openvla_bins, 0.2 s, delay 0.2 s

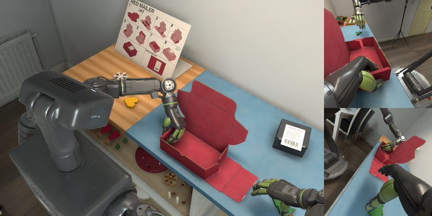R 355 322 1027, -12 61 79, -70 -61 37, 96, tips 16 -12 123, 21 106 124, 4 107 126, -13 107 122, -29 104 102. L 23 132 1272, -35 88 31, -75 -47 47, 4, tips 16 -32 124, 23 -51 125, 5 -51 125, -12 -52 121, -28 -51 109. Base. Camera 1893, 0 -70 -72

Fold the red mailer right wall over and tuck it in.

128 128 128 128 128 128 255 128 128 128 128 128 128 128 128 128 128 128 128 128 128 128 126 127 129 112 141 115 0 128 128 128 128 128 128 128 128 128 128 128 128 128 128 128 128 128 128
